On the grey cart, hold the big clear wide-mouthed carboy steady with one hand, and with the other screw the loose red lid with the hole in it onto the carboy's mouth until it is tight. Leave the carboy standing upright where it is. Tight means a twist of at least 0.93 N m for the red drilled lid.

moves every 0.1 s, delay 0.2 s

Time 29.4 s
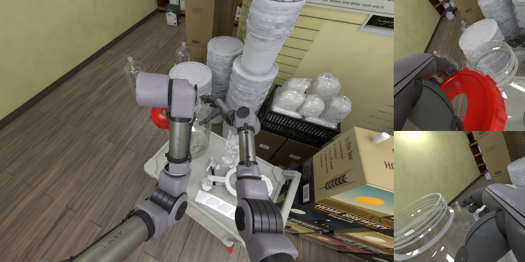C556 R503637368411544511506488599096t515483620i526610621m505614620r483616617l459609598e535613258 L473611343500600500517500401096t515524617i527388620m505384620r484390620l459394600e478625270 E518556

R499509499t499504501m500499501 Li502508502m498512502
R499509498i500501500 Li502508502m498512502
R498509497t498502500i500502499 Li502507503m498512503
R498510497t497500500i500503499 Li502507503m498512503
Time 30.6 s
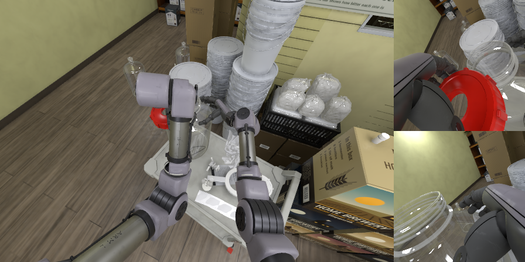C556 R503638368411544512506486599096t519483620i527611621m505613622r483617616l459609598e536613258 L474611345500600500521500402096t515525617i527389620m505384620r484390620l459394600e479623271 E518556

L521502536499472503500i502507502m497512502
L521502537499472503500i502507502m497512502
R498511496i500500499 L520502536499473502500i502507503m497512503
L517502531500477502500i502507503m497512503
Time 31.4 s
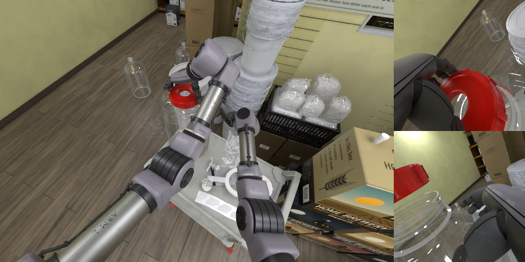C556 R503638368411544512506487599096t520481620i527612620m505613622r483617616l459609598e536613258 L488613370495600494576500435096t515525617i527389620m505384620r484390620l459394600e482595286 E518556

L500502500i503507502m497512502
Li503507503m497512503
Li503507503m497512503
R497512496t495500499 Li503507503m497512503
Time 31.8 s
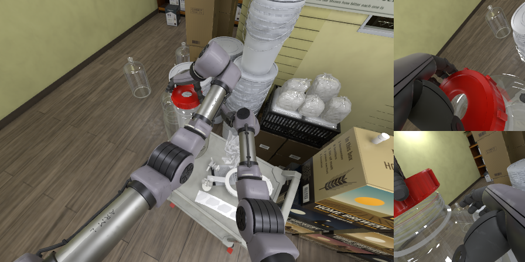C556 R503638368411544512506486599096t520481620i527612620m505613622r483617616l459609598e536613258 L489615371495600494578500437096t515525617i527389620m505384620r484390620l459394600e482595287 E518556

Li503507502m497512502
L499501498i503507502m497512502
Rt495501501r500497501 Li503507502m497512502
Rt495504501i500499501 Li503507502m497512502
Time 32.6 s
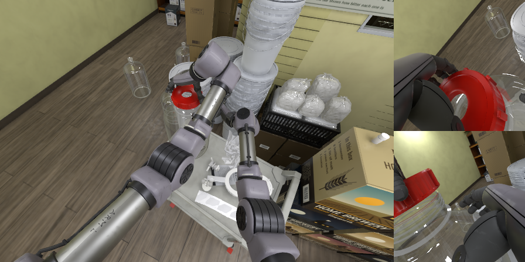C556 R503639368411544511506487599096t521482619i527611621m505613621r483618615l459609598e536613258 L489615371495600494578500437096t515525617i527389620m505384620r484390620l459394600e482595287 E518556

Rm500501500 L500506499i503507502m497513502
Rt495501500r500498501 L500507499i503507502m497513502
L499507498i503507502m497513502
Ri500501499 L499506499i503507502m497512502
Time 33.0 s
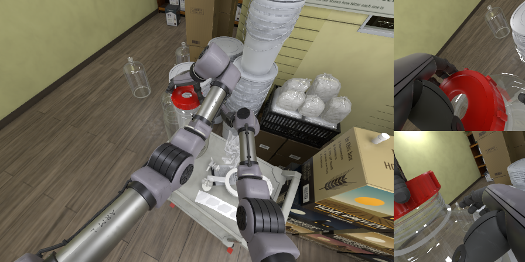C556 R503639368411544511506487599096t521482620i527611621m505613622r483618615l459609598e536613258 L489617371495600494578500437096t515525617i527389620m505384620r484390620l459394600e482596286 E518556

Rt494500500 L500506499i503507502m497512503
Rr500498501 L500506499i503506502m496512503
L500507498i503506503m496512503
R498511496t494502500m500499500 L499507499i503506502m496513502
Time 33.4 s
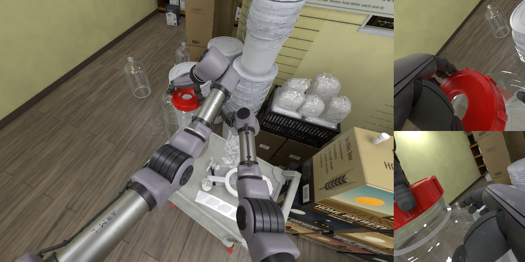C556 R503639368411544511506487599096t521481619i527612620m505614621r483619615l459609598e536613258 L489619371495600494578500437096t515525617i527389620m505384620r484390620l459394600e482597286 E518556

L499507499t500482506i503508503m496514503r500501501l500502501
L499506499i503509503m496514503
Rt494504501i500498501 L500506499i503508503m496514503
R498512496t495506502i500497501m500498500r500497501 Li503509503m496515503
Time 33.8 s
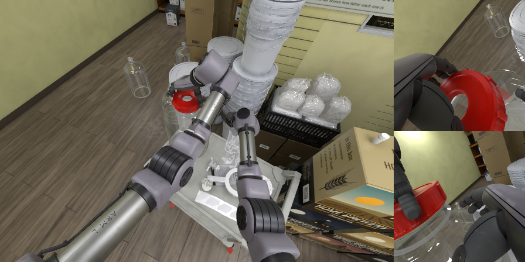C556 R503639368411544511506487599096t521482619i527612620m505613621r483619614l459609598e536613258 L489622371495600494578500437096t515524617i527388620m505384620r484391620l460395601e482598286 E518556

Rm500498501 L499504498i503509503m496515503
Ri500498501 Li503509503m496515503
Rt494507503r500498501 Li503509503m496515503
Li503509503m496515503
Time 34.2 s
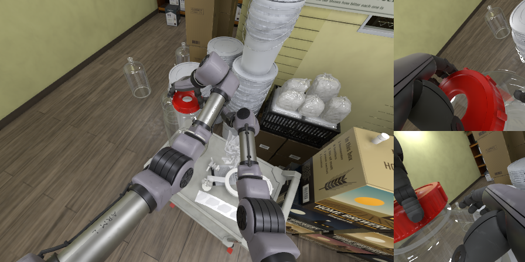C556 R503639368411543511506487599096t522482619i526609621m505613621r483620614l459609598e536613258 L489622371494600495578502437096t515524617i527388620m505384620r484391621l460396601e482599285 E518556

Rt493506502 L500502498i503509503m496515503
Rt493503501i500501500m500499500r500498501 L501499497i503509503m496515503
Rt493501500i500502499 L501497497499500498500i503509503m496515503
Ri500502499r500499501 L501495497t500484506i503509503m496515504
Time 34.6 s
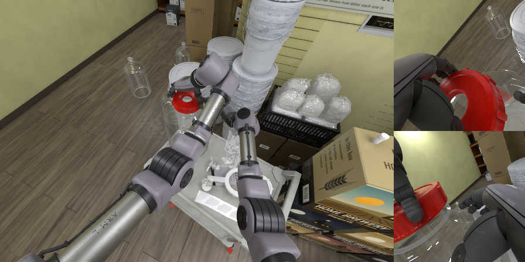C556 R503639368411543511505487599096t522483620i526609622m505613621r482620614l459609598e536613259 L489622371494600495578502437096t515523618i527388620m505384620r484391621l460396601e482599285 E518556

Rt493501500i500502499 L501493498499500498500i503510504m496516504r500501500
L500501499500500500500i503510503m496516503
Rt493501500r500498501 L501502500500500499500t499485505i503510503m496516503r500504501
R497510496r500497501 Li504508503m496514503
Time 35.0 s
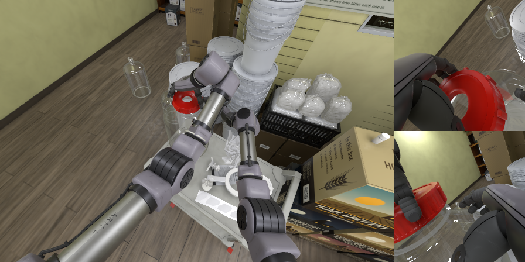C556 R503639368411543511506487599096t522481619i527611621m505613621r482621613l459609598e536613258 L489620370495600495578501437096t515524618i527388620m505384621r484391621l460396601e482599285 E518556

Rt493502501i500497502m500498502l502492505 Li504507503m496514503
Li504508503m496514503
Rm500498501r500498501 Li504508503m496514503
Rl500501500 L500501499499502499500t500480507i504511503m496516503r500503501
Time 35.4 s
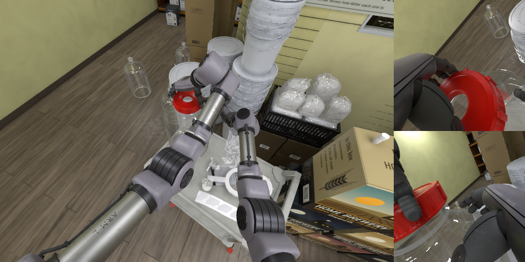C556 R503639368411543511506488599096t522481619i526610622m505614621r482621613l460605601e536613258 L490622371496600495578500437096t515524618i527388621m505384621r484393621l460396601e482599285 E518556

Rt493504501i500499500 L500502498499509499500t500478507i504511503m496516503r500504501
R497511496t493505501m500497501 L501502498500518500500i504511503m496516503
Rt493504501l500499501 L501503497500528500500i504510503m496516503
Rt493503501m500497501l500498501 L501502497500536499500i504510503m496516503
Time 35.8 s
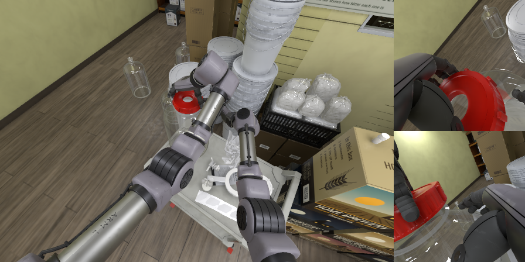C556 R503639368411543511506488599096t522481619i526608623m505614621r482621613l460604602e536613258 L490622371496600494572499431096t514524617i527389621m505384621r484393621l460396601e482603284 E518556

R497511496t492502501i500501500r500498501 L500502496500542499500t501478507i504510503m496516503r500504501
Rl500499500 L500501496500547500500i504510503m496516503r500504501
Rt492502501m500498501l500501500 L499501496500550500500i504510503m496516503r500504501
L498501496500550499500i504510503m496516503r500504501
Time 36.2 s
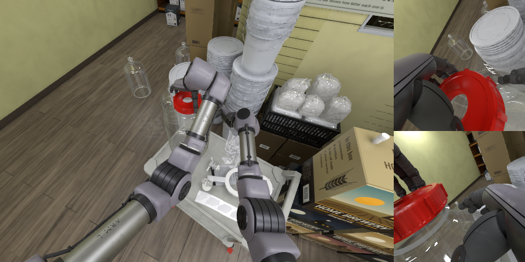C556 R503640368410543511506488599096t523481619i526608623m505614621r482621613l460603602e536613259 L490622370495600497527499404096t514524617i527389620m505384621r484393621l460396601e479614279 E518556

Rt492502500 L498501496500549499500i504510503m496516503r500504501
L498501496500549500500i504510503m496515503r500504501
Rt492501500 L498501497500549499500i504510503m496515503r500504501
L497501498500549499500t500479507i504510503m496515503r500504501
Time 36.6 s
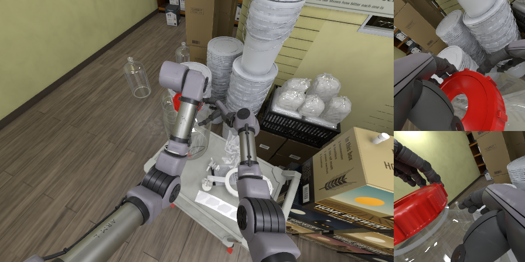C556 R503640368410543511506488599096t523481619i526609623m505614621r482621613l460604602e536613259 L490623369494600502456499410096t515524618i527389620m505384621r484393621l460396601e468619282 E518556

L496501498500550499500i504510503m496515503r499500500
L496501498499549499500i504510503m496515503r499500500
R497511496 L495501499499549499500i504509503m496515503r499505502
L495501499499547499500i504509503m496515503r500506502
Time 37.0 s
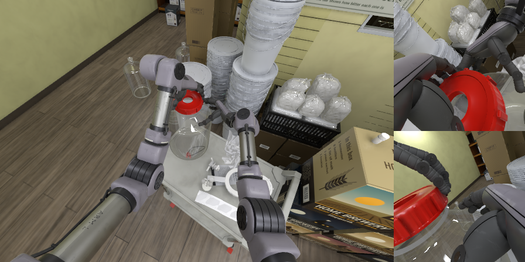C556 R503640368410543511506488599096t523480619i526609623m505614621r482621613l460604602e536613258 L489623368498600506408500461096t515524617i527389620m505384621r484393621l460396601e456612291 E518556

L496500499499538499500i504509503m496515503r499505502
R497511496 L498502498499527500500t499469509i499514504m500510501r500498499
L499504498499515499500
L499504497499506499500t494469508i499514504r500497499
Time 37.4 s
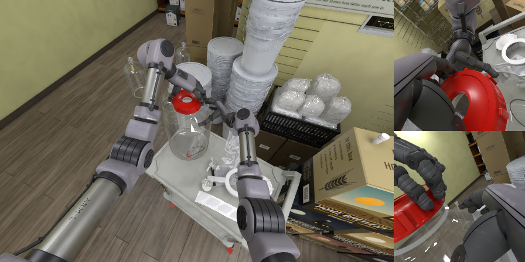C556 R503640368410543511507488599096t523479619i526609623m505614621r482621613l460604602e536613258 L488622369502600506402500519096t519525617i527389621m505385621r484395622l460396601e455597298 E518556

R497511495 Li499514504r500502500
hold
L500501499500500500500t495471508i500515505m500512503r500503501
Li500515505r500498500
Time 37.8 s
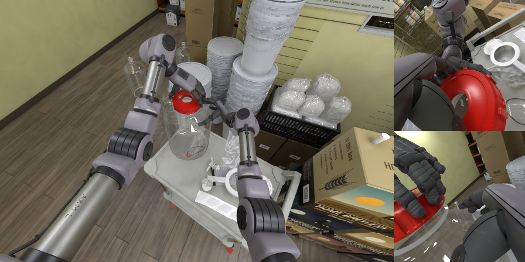C556 R503640368411543511507488599096t524479619i526609623m505614621r482621613l460604602e536613258 L488622369502600506403500526096t517524618i527389620m505384620r484393621l460396601e455595299 E518556

Li500516505r500502501
L499502498499501499500t497471508i500515504
L500501499500500500500
Li500515504r500501500
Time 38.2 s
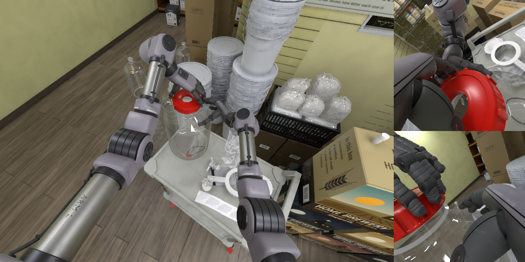C556 R503640369411543511507488599096t524480619i526609623m505615621r482621613l460604602e536613259 L488622369502600507403500525096t516524618i527389621m505384621r484393621l460396601e455596299 E518556

hold
hold
Lt498476508i500512504m500510502r500502501
Lt499490504i500505502m500504501r500501500
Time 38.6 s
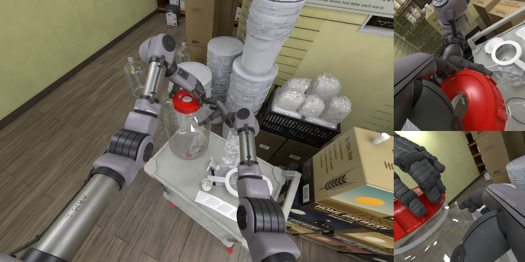C556 R503640369411543511507488599096t524480619i526609623m505615621r482622613l460604602e536613259 L488622369501600507403500525096t515524618i527389621m505384621r484393621l460396601e455596299 E518556

Lt500499500i500499500m500499500r500499500
Lt500501500r500499499l500499499
Li500500499m500499499r500499499
Lt499501500i500500499r500498499l500498499
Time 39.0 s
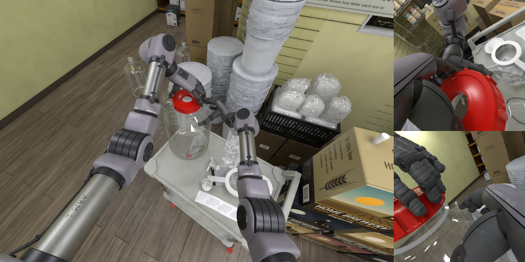C556 R503640368411543511507488599096t524480619i526609623m505615621r482622613l460604602e536613259 L488622369502600507403500525096t516525617i527387620m505383621r484392621l460396601e455596299 E518556

Lt499501499i500498498m500498498r500497498l499497498
Lt499503495i501492494m500493494r499492496l498493495
Lt499507491i501489492m500491492r499491494l498490493
Lt499506492r499489492l498489491
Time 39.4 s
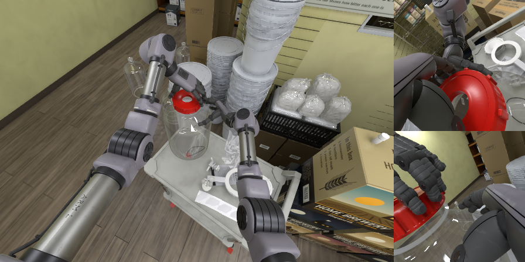C556 R503640368411543511507488599096t524480619i526609623m505615621r482622613l460604602e536613258 L488622369501600507403499525096t516528616i527386619m505381619r483390619l459393599e455595299 E518556

Lt499506493i501495497m500497497l498492493
Lr499492494
Lt499502498
L499502498498494500500t500501500
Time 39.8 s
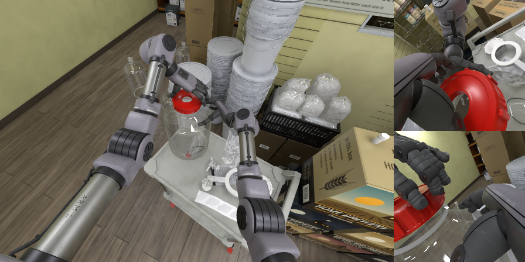C556 R503640368411543511507488599096t524480619i526609623m505615621r482621613l460604602e536613258 L488622369502600507403500525096t515532610i528375611m505373612r482378611l457381590e455595299 E518556

L499504498496483500500t499500500
L499505498495468500500t500499500
L500504499496455500500t500499500
L501503498496448499500
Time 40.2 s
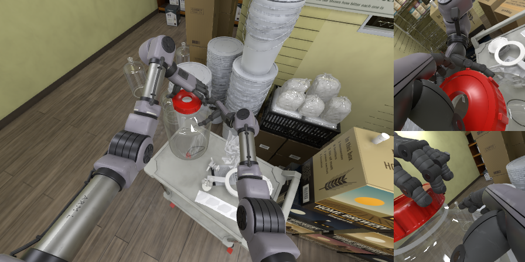C556 R503640368411543511507488599096t524480619i526609623m505615621r482621613l460604602e536613258 L488622369501600504400500509096t515533610i528375611m505373612r482374608l456381590e454602296 E518556

L501502498497447499500t501500500
L502502498499446500500
L502502498500446500500t502500500
L502502498500447500500
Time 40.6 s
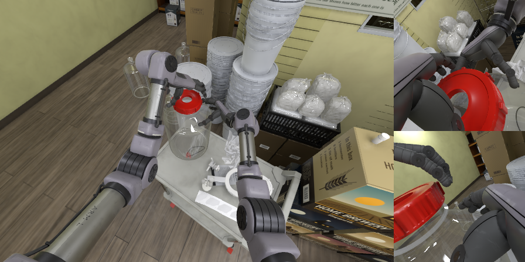C556 R503640368410543511507488599096t524479619i526609623m505615621r482621613l460604602e536613259 L488623369500600499420500440096t514532610i528375611m505373612r482374608l456381590e459617287 E518556

L501502499500447501500
L502501500500446502500
L502501500500447502500
L502501500500447502500
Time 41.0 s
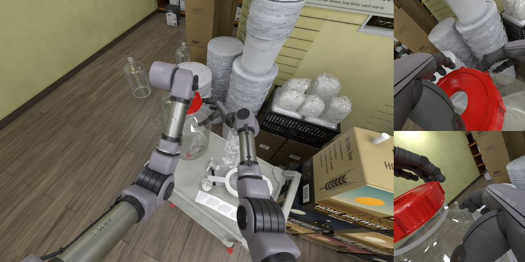C556 R503640368410543511506488599096t524479619i526609623m505615621r482621613l460604602e536613259 L489623369502600499484499401096t515533610i528375611m505373612r482374608l456381590e473619279 E518556

L501501500499448502500
L500500501499453502500
L500500501500463502500t499500500
L500500499500477501500
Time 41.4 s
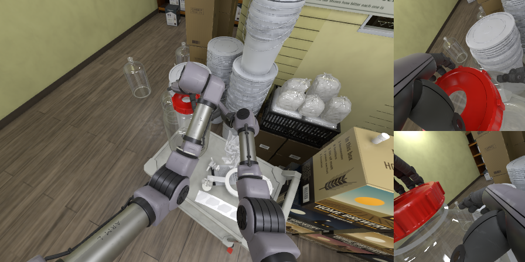C556 R503640368410543511506488599096t524479619i526609623m505615621r482621613l460604602e536613259 L489623369502600499556498417096t516532610i528375611m505373612r482374608l456381590e481610280 E518556

hold
hold
hold
Lt500498503i500503503m500503503r500502502l501503503
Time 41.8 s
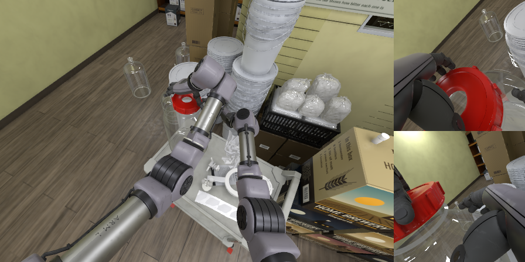C556 R503640368410543511506488599096t524479619i526609623m505615621r482621613l460604602e536613259 L489623370501600499576499435096t515532610i528375611m505373612r482374608l456381590e482605282 E518556

Lt500495506i499506505m500507505r501506505l501506506
Lt500490507i499509507m500510507r501509507l502508507
Lt500489506i499511507m500511507r501511508l502509507
Lt500490504i500501500m500511507r501511507l502509507
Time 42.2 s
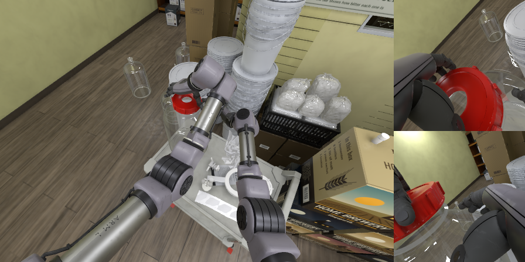C556 R503640368410543511506488599096t524479619i526609623m505615621r482621613l460604602e536613259 L489623370501600499576499435096t515528615i528379615m505378616r482378611l458386595e482605282 E518556

Lt500503499m500511506r501511506l502509506
L500503498t500499500i499510504m500501499r500504502l500501501
Lt499489505i499515507m500504499
Lt500475509i499519508m500507500r500503501
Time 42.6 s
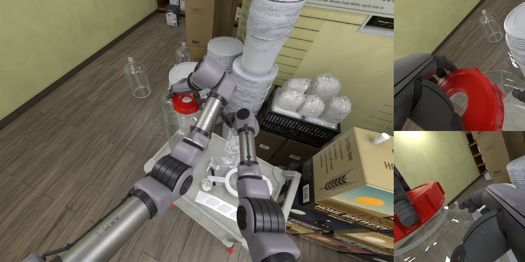C556 R503640368410543511506488599096t524479619i526609623m505615621r482621613l460604602e536613258 L489623370500600500576500435096t515523618i528380616m505386622r484391620l460397603e482605282 E518556

Li499518507
Lt500474507i498526510m500515505l500501501
Lt501468506i498527510l501504503
Li498527509r500503501l501506503
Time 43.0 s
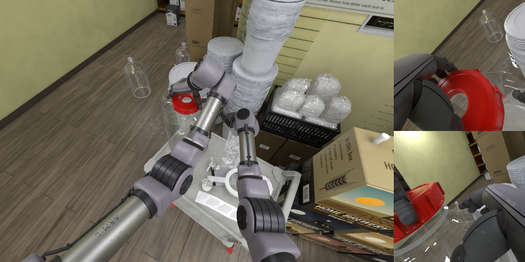C556 R503640368410543511506488599096t524479619i526609623m505615621r482621613l460604602e536613258 L489622370501600500576499435096t515521619i527383618m505387621r484392620l460395601e482605283 E518556

Li498527509
hold
hold
hold
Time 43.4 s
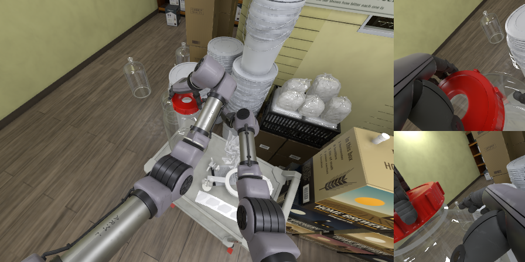C556 R503640368410543511506488599096t524479619i526609623m505615621r482621613l460604602e536613258 L489622370500600501576501436096t515518620i527383619m505388623r484393621l461403606e482605282 E518556

Li498529509r500504501
L501505497498500499500
hold
Lt500472504i498527509
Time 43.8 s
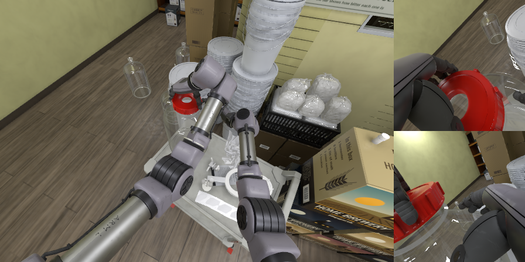C556 R503640368410543511506488599096t524479619i526609623m505615621r482621613l460604602e536613258 L489622370500600501576501436096t515517620i527382619m505387623r484392621l462404606e482605282 E518556

hold
L500505497498503499500
L500506496498510499500
L500506496499520500500t498474504i498528510m500516503r500506502
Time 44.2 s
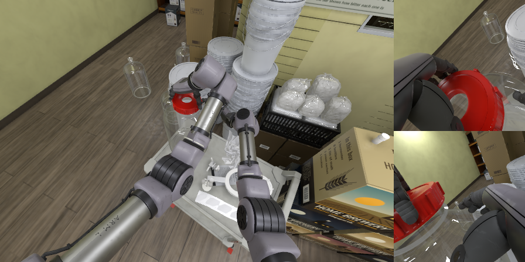C556 R503640368410543511506488599096t524479619i526609623m505615621r482621613l460604602e536613259 L489622370500600501576501435096t516516621i527381618m505386623r484392620l462404606e482605282 E518556

R497511495 L500506496499530500500t494475503i498529510
L500506496498533500500t492475503i498533511
L499506496499529500500
L499506497499523499500t491475503i498532511r501506502
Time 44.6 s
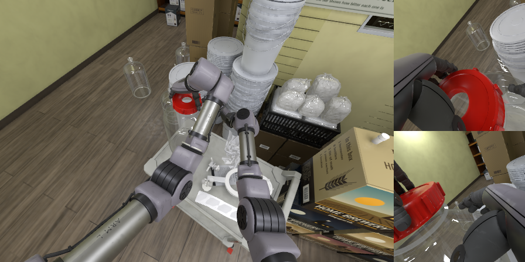C556 R503640368410543511506488599096t524479619i526609623m505615621r482621613l460604602e536613258 L489622369500600500555500416096t519516621i527380618m505386623r484392621l462404606e480612279 E518556

L499506497499520499500i498530510m501516502
L499506497499519500500t491475503i498530510m501516502r501507502
L499506496499519500500i498530510m501516502r501508502
L499506496498519500500i498530510m501516502r501508502
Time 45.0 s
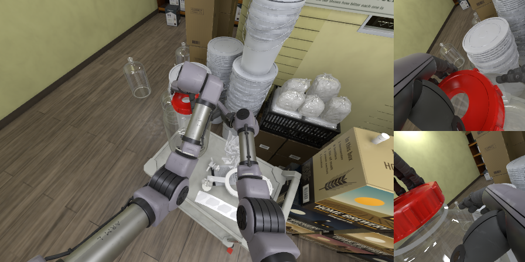C556 R503640368410543511506488599096t524479619i526609623m505615621r482621613l460604602e536613258 L489622369501600501529501404096t517516621i527381618m505386623r484392621l462404606e478616278 E518556

L498506497499519500500t492475503i498530510m501515502
L498506497499519500500i498530510m501515502
L498506496499520500500i498530510m501515502
R498511496 L498506497499519501500t491475503i498531510m501515502
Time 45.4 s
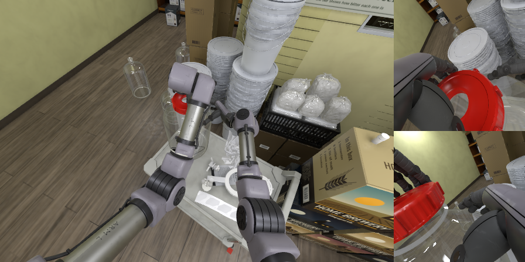C556 R503640368410543511507488599096t524479619i526609623m505615621r482621613l460604602e536613258 L489622369501600501505501400096t517517621i527381618m505387623r484392621l462404606e475618278 E518556

L498506497499519501500i498531510m501515502r501508502
L497506497499524500500i499530510m501515502r501508502
L496506497499536500500i499531510m501515502r501508502
L495506497499547500500i498531510m501515502r501508502
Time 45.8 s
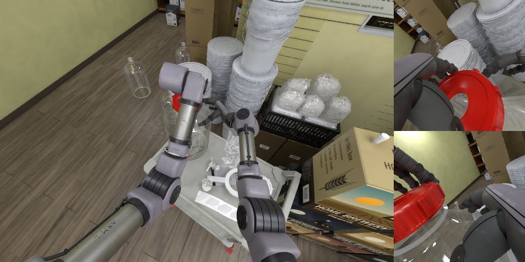C556 R503640369410543511506488599096t524479618i526609623m505615621r482621613l460604602e536612259 L489622369500600500481500402096t516517621i527381618m505387623r484392621l462404606e471619280 E518556

L495506497499552500500i498531510m501515502r501508502
L495506498500552500500i499531510m501515502r501508502
L494506499500553499500i499531510m501515502r502508502
L494506499500552499500i499531510m501515502r502508502
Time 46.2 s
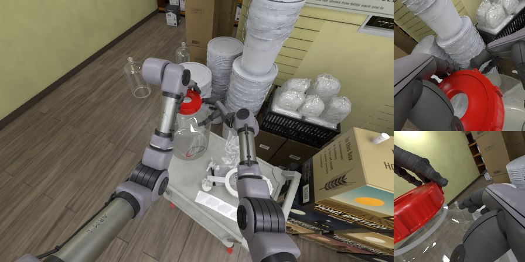C556 R503640369410543511507488599096t524479619i526609623m505615621r482621613l460604602e536612259 L488622368500600499428499431096t516517621i527381618m505387623r484392621l461403606e459616288 E518556

L494506500500553499500i499531510m501515502r502508502
L495506500500549499500i498531510m501515502r502508502
L495506500500539498500i499531510m501515502r502508502
L496506500500529498500t491476503i499531510m502515502r502508502
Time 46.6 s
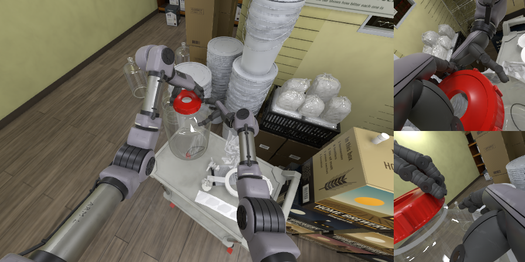C556 R503640369410543511507488599096t525479619i526609623m505615621r482621613l460604602e536612259 L487623369499600500400499495096t516516621i527381618m505387623r484392621l461403606e454600297 E518556

L496505499500515499500i499531510m502515502r502508502
L497505499500507499500i499531510m502515502r502508502
Li499531510m502515502r502508502
Li498532510m502515502r502508502
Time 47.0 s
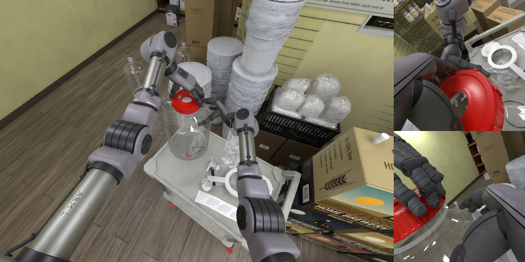C556 R503640369411543511507488599096t525479619i526609623m505615621r482621613l460604602e536613259 L487623369499600500403499526096t515516621i527381618m505387623r484392621l461403606e455588301 E518556

Li498532510m502515502r502509502
L499501499500500500500i498532510m502514502
Li498532510m502514502r502508502
Lt493476503i498532510m502514502r502508502
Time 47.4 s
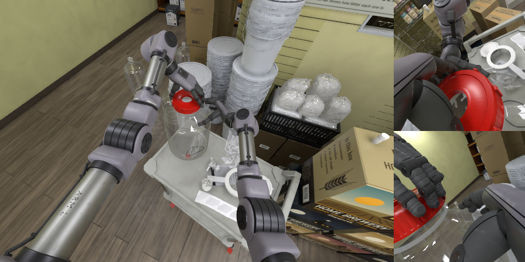C556 R503640369410543511507488599096t525479619i526609623m505616621r482621613l460604602e536612259 L487623369499600500403499526096t515517621i527381618m505387623r484392621l461403606e456588301 E518556

Li498532510m502514502r501509502
L499501499500500500500t495476503i498532510m502514502
Li498532510m501514502
Li498532510m501514502
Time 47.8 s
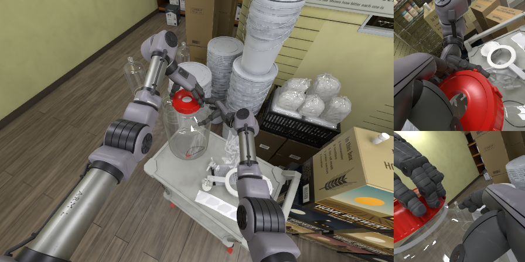C556 R503640369410543511507489599096t525480619i526609623m505616621r482622613l460604602e536612259 L487622369498600499403499525096t513517621i527382619m505387623r484392621l461403606e456588301 E518556

Lt496476503i498532510m501514502
L499501499500500500500i498532510m501514502
Lt497476504i498532510m501514502
Li498532510m501514502
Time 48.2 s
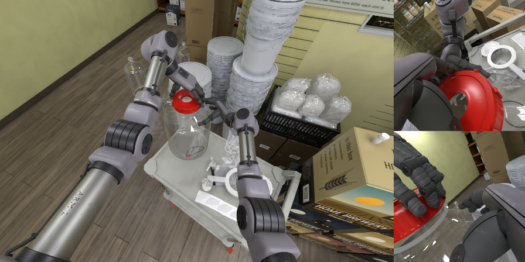C556 R503640369410543511507488599096t525479619i526609623m505616621r482622613l460604602e536612259 L487622369498600499403498524096t513517621i527382619m505387623r484392621l461402605e456589301 E518556

hold
Lt498478504i499523508m501512501r501508502
Lt499490503i499512506m501505501r500503501l500499500
Lt500499500i500499500m500499500r500499500
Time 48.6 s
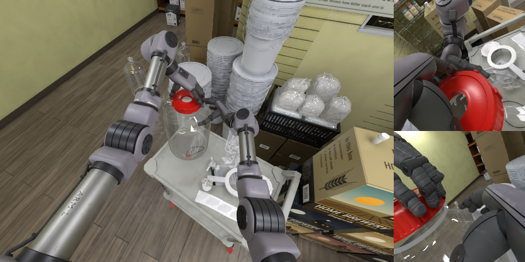C556 R503640369410543511507488599096t525479619i526609623m505616621r482622613l460604602e536612259 L487622369498600499403498524096t513518620i527382619m505387623r484392621l461402605e456589301 E518556

Lt500501500m500499500
Lm500499499r500499499
Lt499500500i500499500l500499500
Lt499501499i500497498m500498498r500498498l500498499
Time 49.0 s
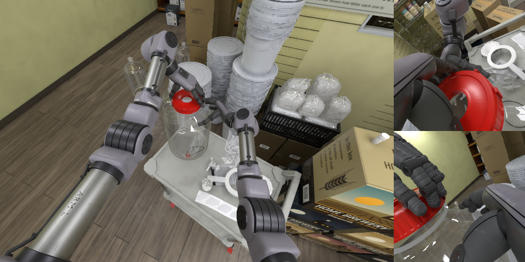C556 R503640369410543511507488599096t525479619i526609623m505616621r482622613l460604602e536612259 L487622369498600499403498524096t513521619i528380617m505385623r484391621l461402605e456589301 E518556

Lt500503497i501494495m500495496r499494496l499496497
Lt501508495i501494494m500493493r499490493l498491494
Lt502509495m500493493r499490493l497487491
Lt501510493i500499497m500493493r499490493l496484488
